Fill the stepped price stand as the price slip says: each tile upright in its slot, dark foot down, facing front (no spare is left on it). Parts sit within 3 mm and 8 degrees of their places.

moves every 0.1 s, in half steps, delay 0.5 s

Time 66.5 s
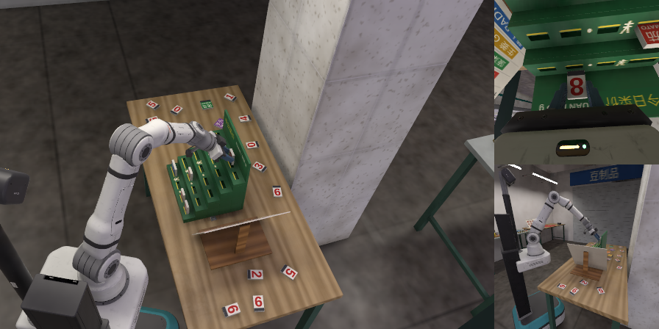C551 R523838530563574524465500594037e447740450

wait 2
R502506500498500502500
R502512500496500503500
R502514500
R500512500
R500512498
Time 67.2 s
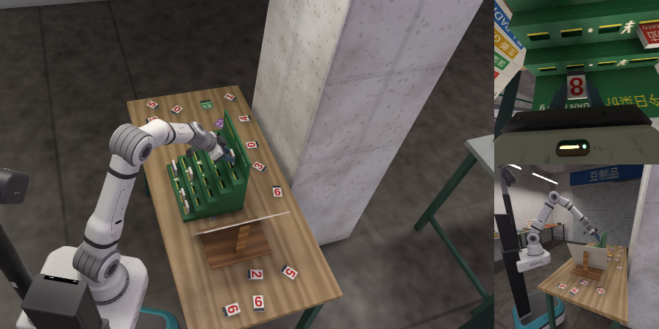C551 R523838530563574523465500594037e447740450

R500514498
R500516498
R500514500
R502508500
hold
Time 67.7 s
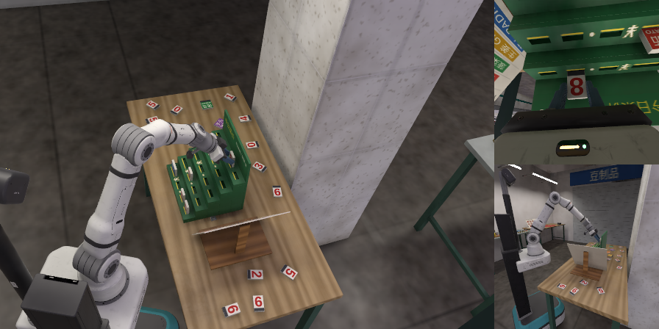C551 R523841530562575522465501594037e448742451

hold
R500502498498500500515
hold
hold
hold
hold
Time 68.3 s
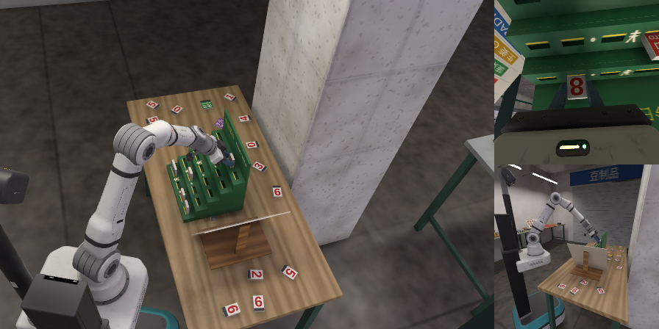C551 R523844530562575522465501594037e449743453

hold
R494490499
R482476493
R480452482502502500500
R491426465
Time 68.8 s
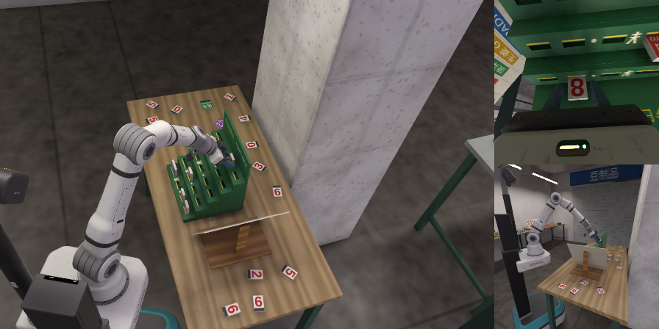C551 R523845530562575522465502594052e449743453

R512408451500504502500
R536398437498504502500
R558402433496504503500
R578418433495504505500
R598444441492504510500
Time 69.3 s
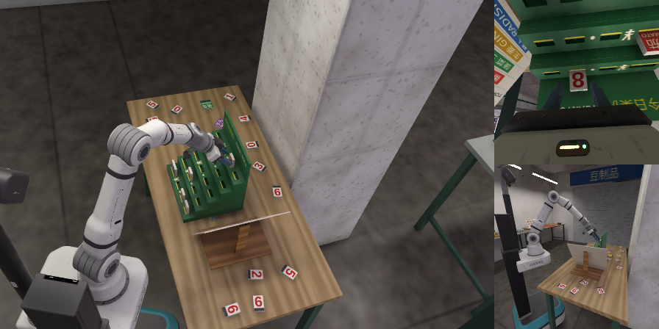C551 R520835526563575522466501594052e445738446

R614476448489504515500
R621504451487504517500
R622524448488504519500
R619536441490506520500
R611542432492508522500
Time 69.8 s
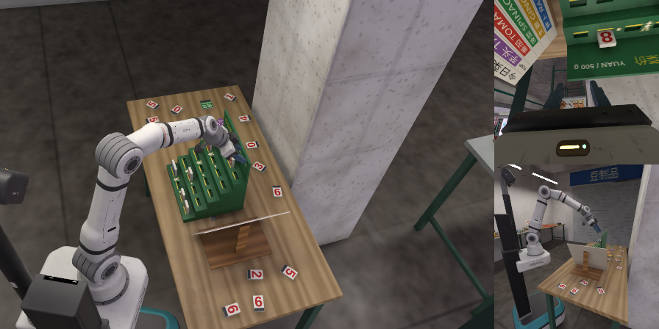C551 R535812510560578518469502595052e443732433

R600544422495508524500
R592544412497508525500
R580548402499508527500
R567554397500508531500
R549562392501510533500
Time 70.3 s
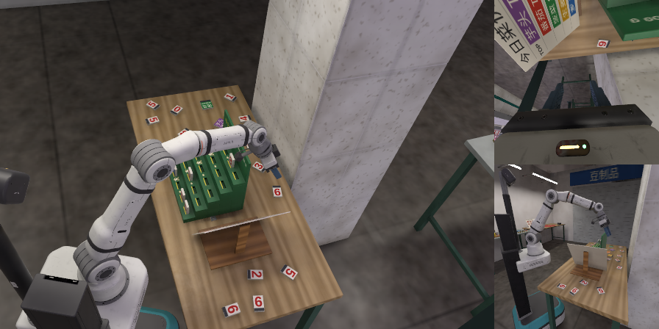C551 R570818493543590506473506596052e469744438

R532570389501510536500
R509580392502510538500
R484590401503508542500
R462598416501508545500
R445604430497508546500
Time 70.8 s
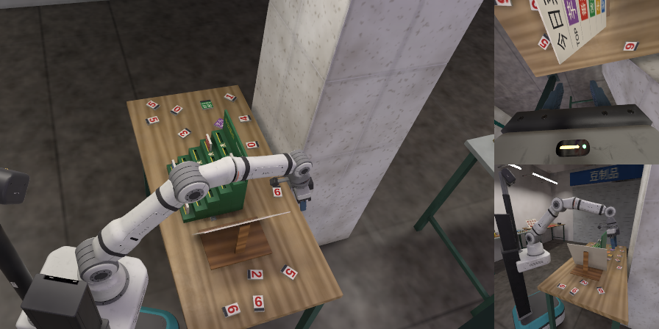C551 R590832467517599503480501598052e493761432

R429606443495508546500
R417606456493506544500
R412604469492504542500
R410600478490504543500
R419586484491502537500
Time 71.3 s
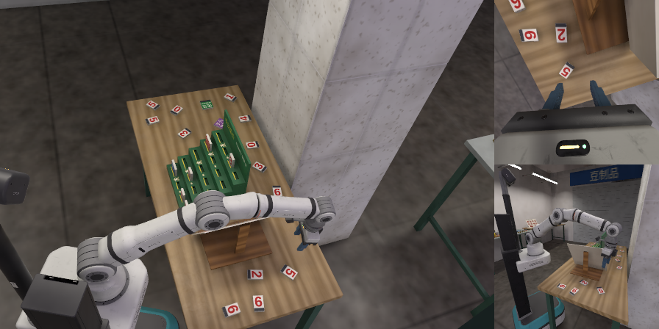C551 R586854443481598504489494599052e506776423

R437566490493500528500
R459538498495500517500
R482516500
hold
hold
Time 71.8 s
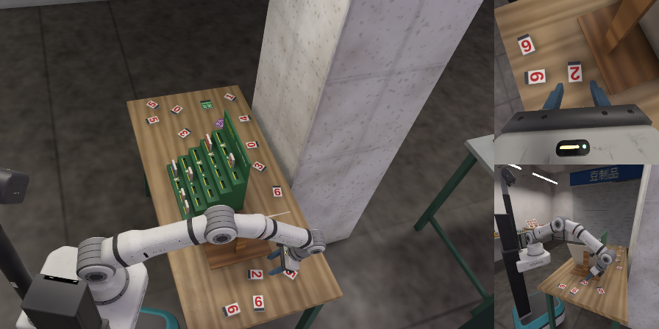C551 R561885433442581499495498600052e514792420

hold
R500516500
R498532500500498502500
R498532500
R500522500
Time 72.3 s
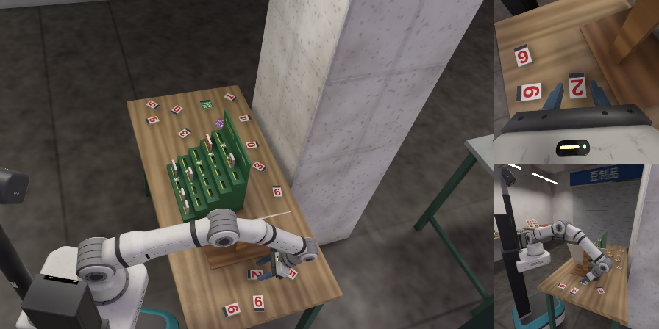C551 R556890433436577497496500600052e515795421

hold
hold
R500500500
hold
hold
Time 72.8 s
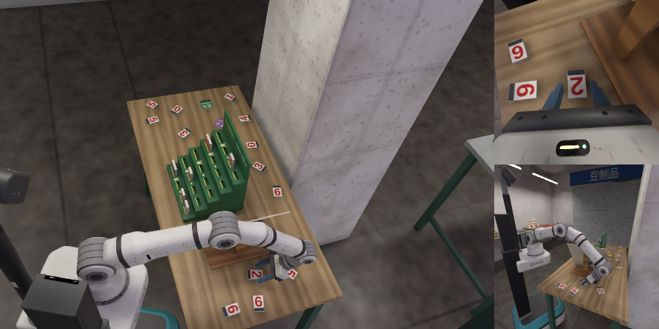C551 R555896433435576497495500600052e517799421

hold
R498500500
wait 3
R500500500500500500460
R500500500500500500460
R500500500500500500460
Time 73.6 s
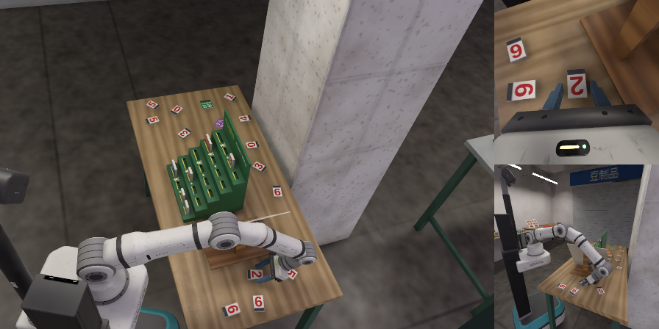C551 R555896433435576497495500600052e517800421

R500500500500500500460
R500500500500500500490
R500500500500500500490
R500488500500500500490
R500470500
R499440496499500494500
R500406490498500488500
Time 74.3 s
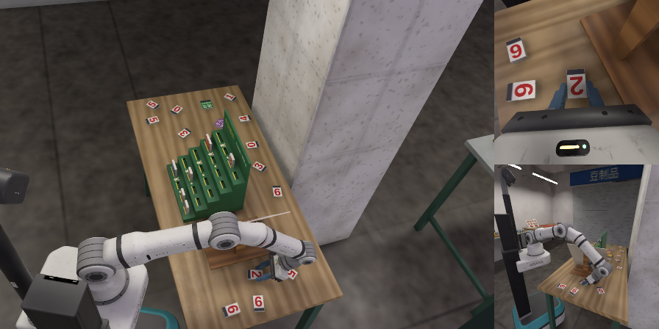C551 R555896433435576497495500600037e517800421

R499382484496500482500
R494374483495500476500
R487370484494500473500
R479368488494500471500
R475370497494498469500
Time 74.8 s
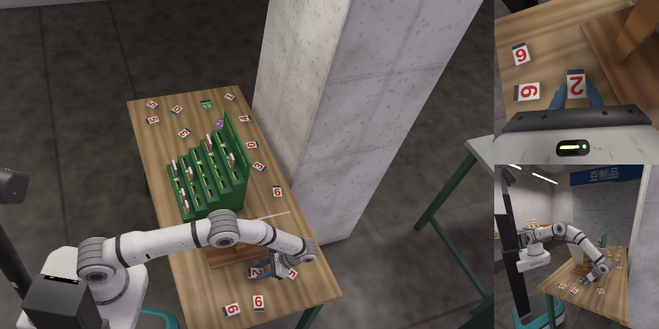C551 R555887432437578496495501600037e513788420

R473374506493496467500
R469376519493494465500
R463380530492494461500
R456390546492494459500
R450404563491494455500
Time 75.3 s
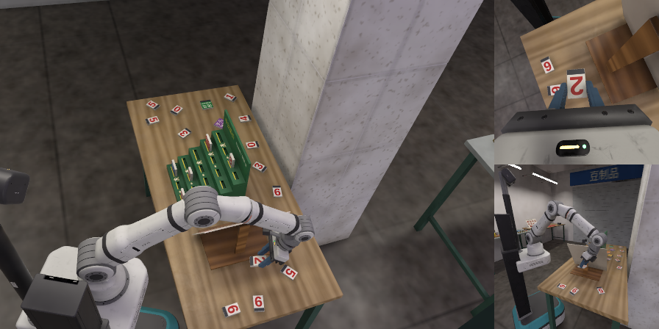C551 R552852428459591493496506600037e491755418

R445432579493494455500
R438466594497494456500
R435498603502492459500
R436524605505490462500
R435544603505490466500
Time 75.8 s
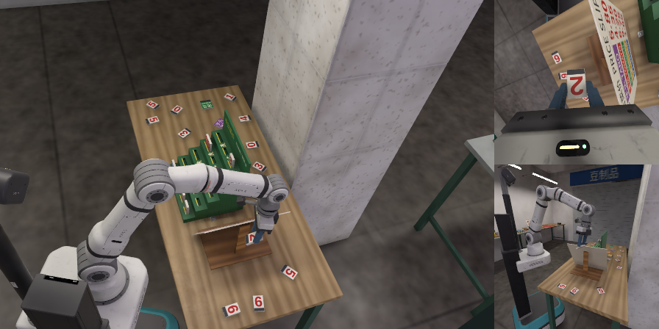C551 R542820437495599484494515599037e457733418

R437554601509488472500
R440562598511486473500
R442566596511486475500
R446568595512486479500
R450568596514484479500
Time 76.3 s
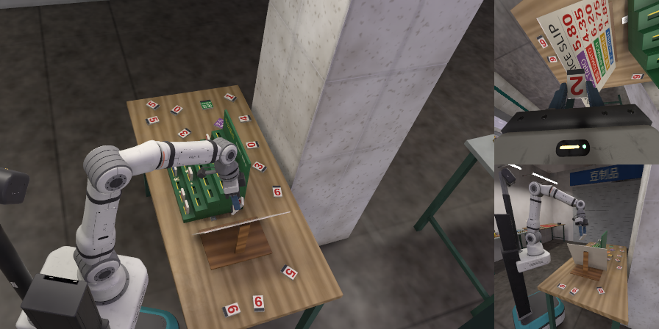C551 R525817463535592484494519598037e436728418

R456570595514482481500
R462570594514482481500
R470572592514482481500
R478574592515482483500
R488566580513482485500
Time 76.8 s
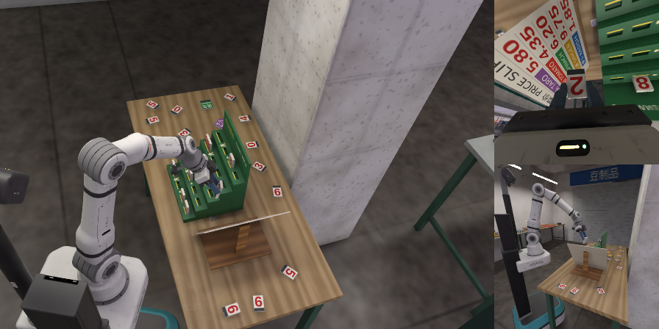C551 R510832487556583497487513598037e435729425

R498550562511486485500
R502530538508492490500
R503514516503496495500
R503504504
hold
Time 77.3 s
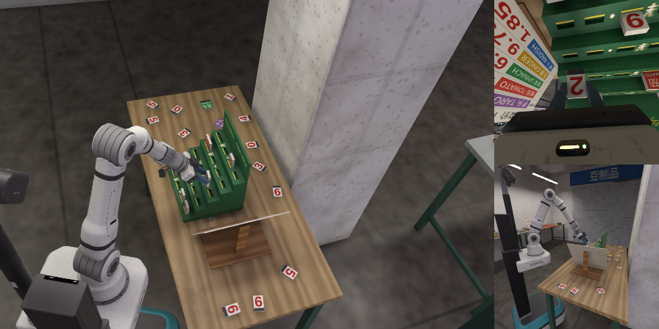C551 R500853515569570520470502595037e439739451

R502500500
hold
hold
R502500498
hold
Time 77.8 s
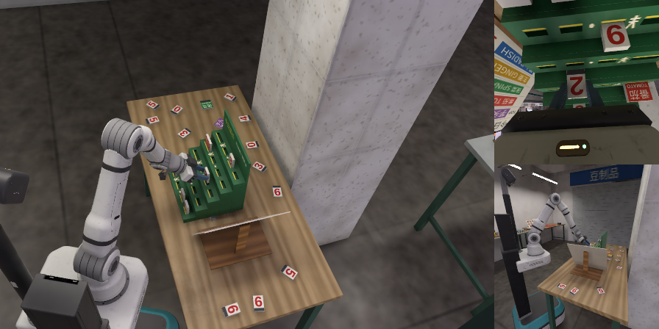C551 R499858522572564527465500594037e440742457

R502498500
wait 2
R498508500
R498514502498498500500
R498516502
R500514500
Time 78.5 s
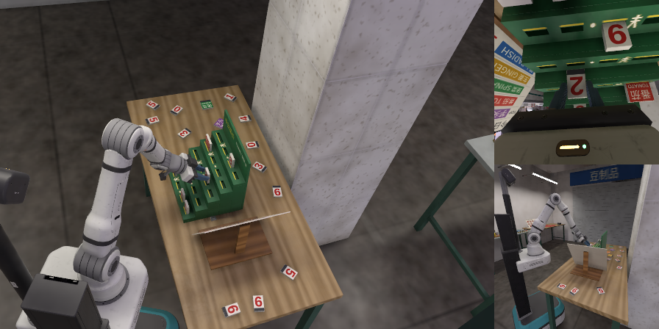C551 R500858522572564527465500594037e440742457

R500514500
R500514500
R500518500
R502514500
hold
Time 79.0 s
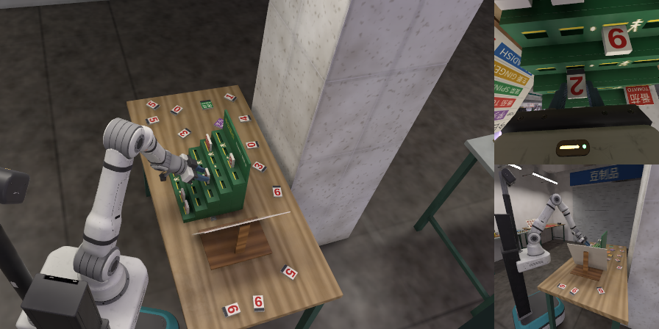C551 R500861522571565527464501593037e441744459

R500502500
hold
hold
R500500500500500500515
hold
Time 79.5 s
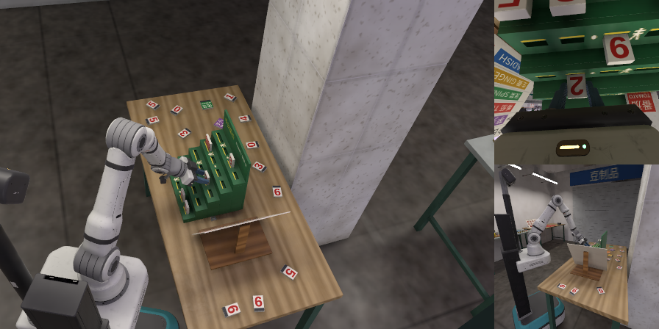C551 R500865522571565527464501593037e442746462

hold
hold
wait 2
R493494497
R480482492
R464472501500498502500
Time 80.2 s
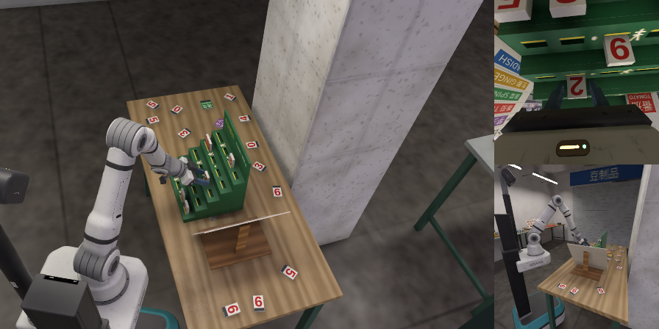C551 R499865522571565527464501593052e442746462

R452472524499494506500
R447478562500486508500
R447484599500480512500
R452486622500478512500
R459482631500476510500
R470480633501478506500
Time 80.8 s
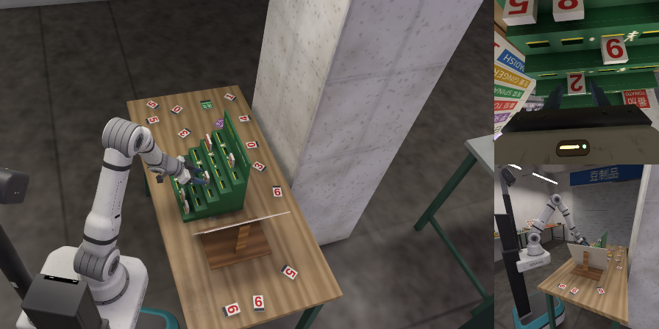C551 R494861522570565528463500593052e437743458

R483476634500482502500
R491480635498484500500
R497486633498484500500
R493506624494484501500
R484534611491484504500
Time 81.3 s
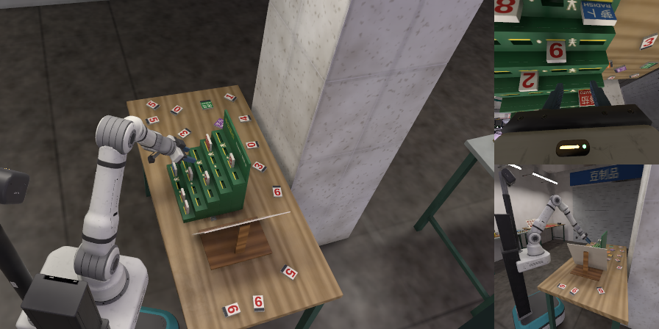C551 R482857548559571538449497586052e434746463

R475568597489484506500
R469598578487484509500
R470614565486484509500
R474616562488484511500
R481602555492486510500
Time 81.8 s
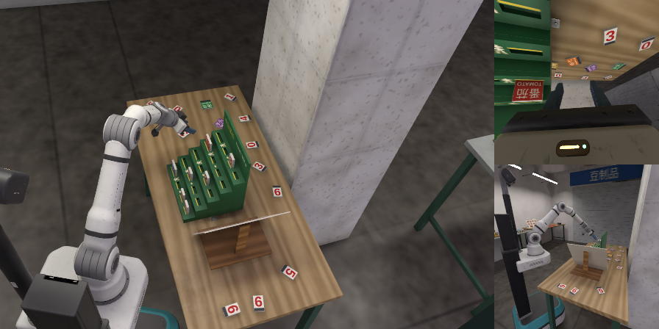C551 R478855586551574544435499576052e434765483

R488580541495488507500
R493550524499492504500
R498522509
hold
hold
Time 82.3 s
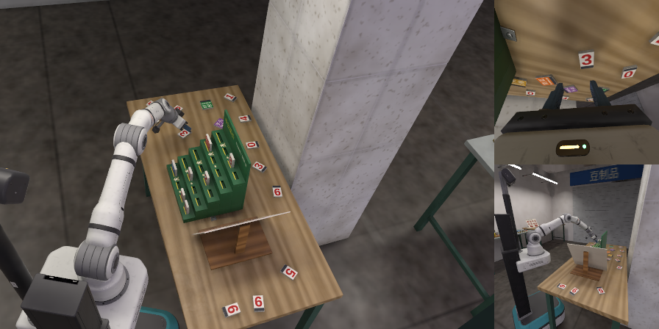C551 R470881606538583541425502566052e435795499

hold
R504518497
R505534497500498500500
R504534499
R500520500
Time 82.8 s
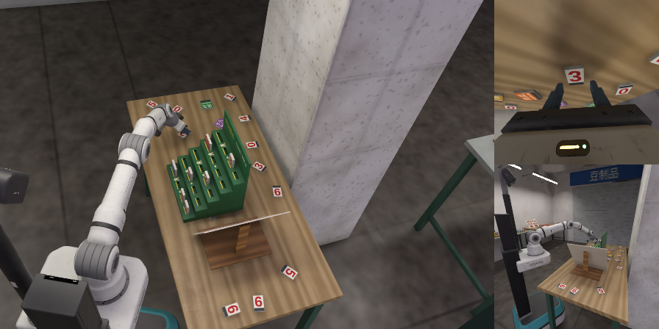C551 R468890610533585541422500562052e436803501

R498510500
R500502500
hold
hold
hold
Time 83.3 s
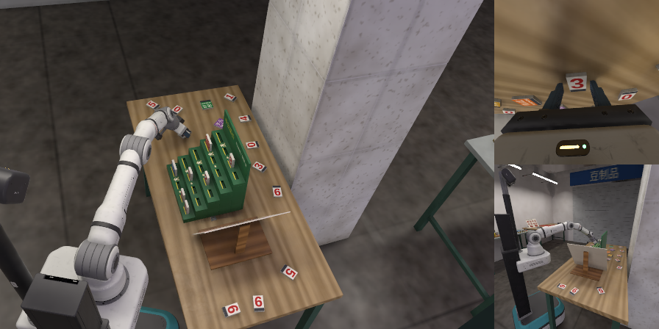C551 R469896610533585541421500562052e436806502

hold
hold
R498500500
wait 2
R500498500
hold
R500498500500500500460
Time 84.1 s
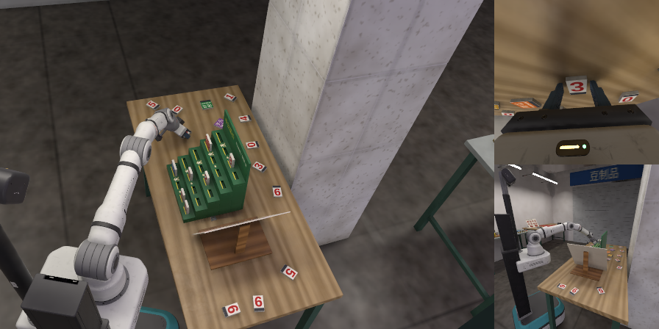C551 R469897610533585542421500562052e436807502

R500498500500500500460
R500500500500500500460
R500500500500500500460
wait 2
R500488498
R500468498
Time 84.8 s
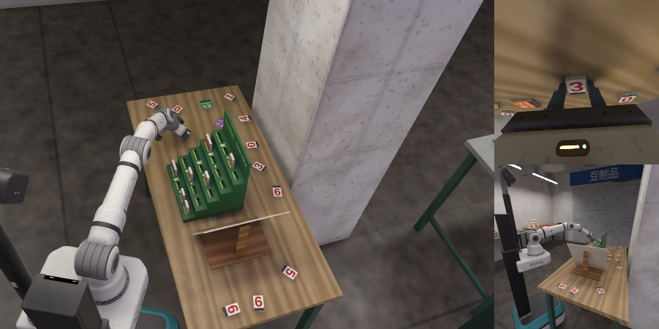C551 R468897610533585542421500562038e436808502

R503446487493492495500
R507436466483480485500
R511428443474466475500
R513428422464454464500
R516428409457448460500
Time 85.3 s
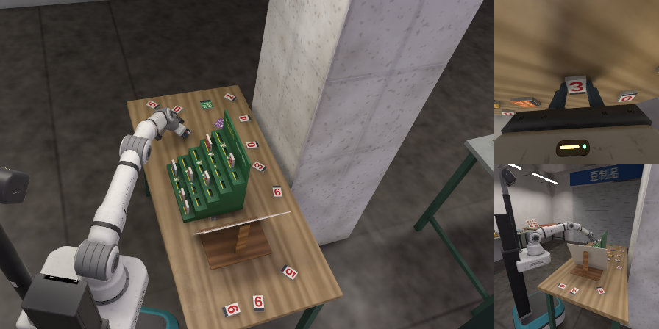C551 R468894610533585542421500562037e436805502

R517430405455446460500
R519430402455444460500
R521428402457444460500
R523430401457446460500
R525432403455446460500
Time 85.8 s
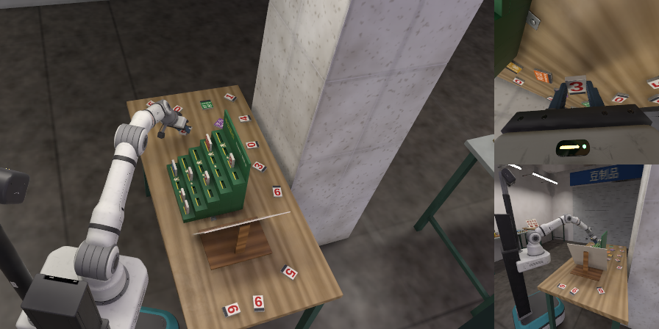C551 R471877597541585534411530533037e435787496

R531436402453448461500
R539440402451448461500
R548448404449448461500
R554456407449450461500
R564468413449452459500
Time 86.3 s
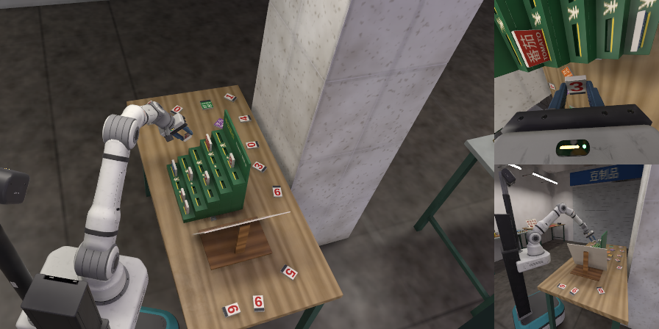C551 R477856568558577526432563463037e432757477

R571482420447450460500
R577498429447450462500
R581514436446452466500
R571524447451460471500
R554528462463470479500
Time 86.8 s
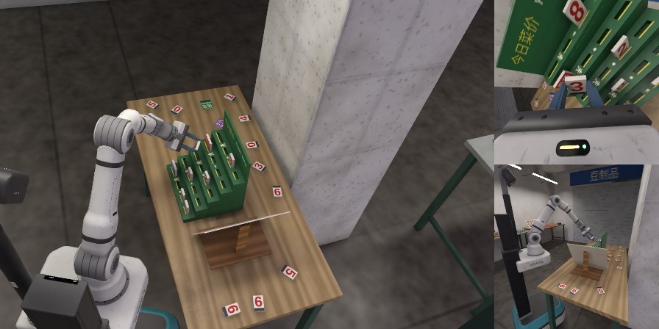C551 R491843543572565525485550415037e433743460

R532522477477480488500
R512510489491492496500
R502502498
hold
R500500500500500500500
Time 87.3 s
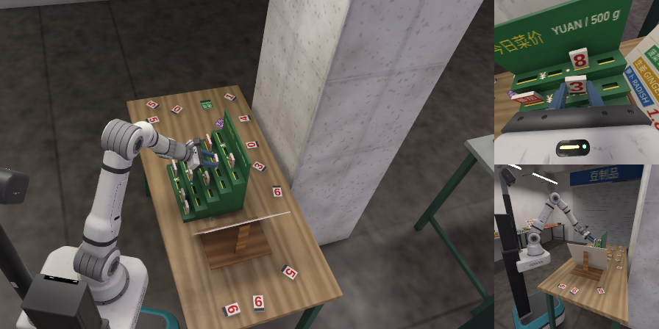C551 R510847528579554529531505405037e442742456

R500502500500500498500
R500508498499502496500
R500514500
R500514500
R500512500
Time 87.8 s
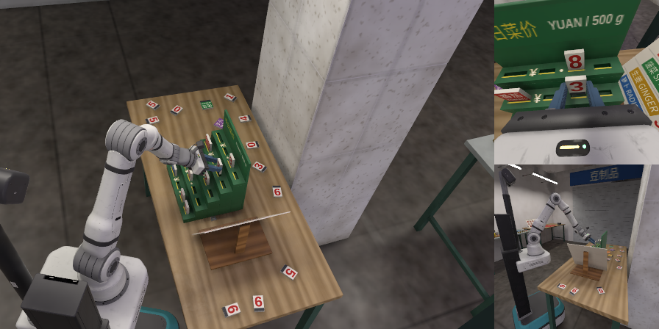C551 R512848526579554529535500406037e443743456

R500514500
R500516500
R500514500
R500510500
hold
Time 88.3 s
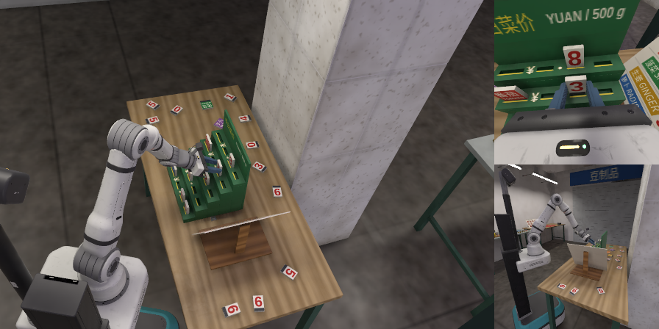C551 R512851526580553528534499406037e443744458

hold
R500500500500500500515
hold
hold
hold
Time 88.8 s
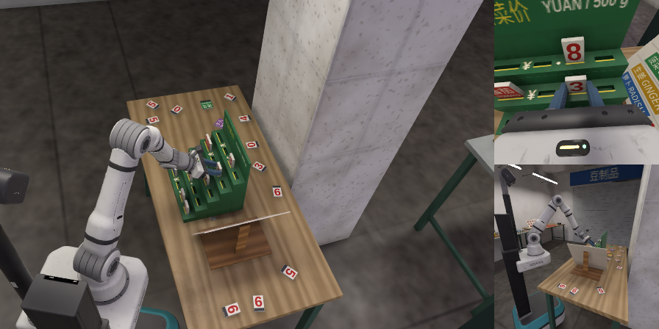C551 R512855526580553528534499406037e444746461

R498498498
R484490493
R472476483
R479454466500506502500
R501438447501514506500
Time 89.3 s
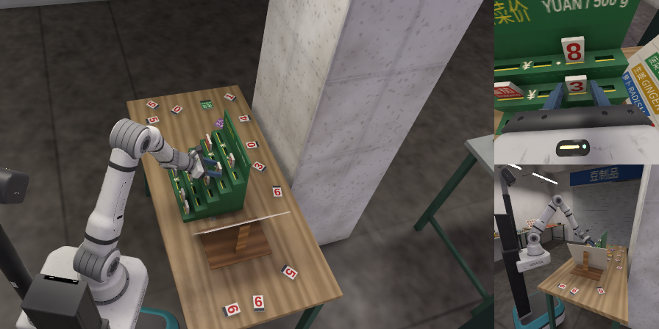C551 R512855526580553528534499406052e444746461

R532426426502522510500
R557422411502526512500
R575424407503530514500
R585432409503530516500
R595444415504530518500
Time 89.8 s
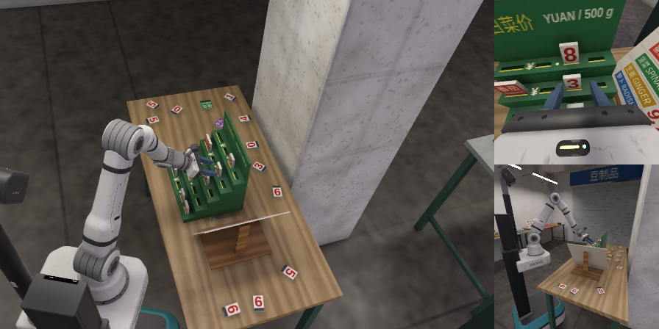C551 R508846519580554525529500404052e440739452

R604452419504530518500
R609460427506528517500
R614470430508526517500
R616478429508524517500
R618488427508522517500
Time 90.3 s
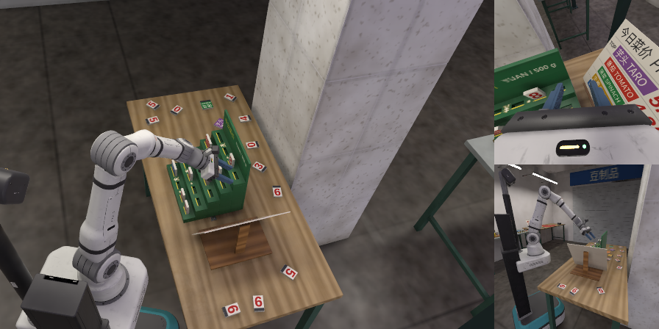C551 R529827495576565506503505400052e441731432

R615500425508522519500
R613512424508522521500
R605534423511520526500
R595556425513520532500
R578582433514518536500
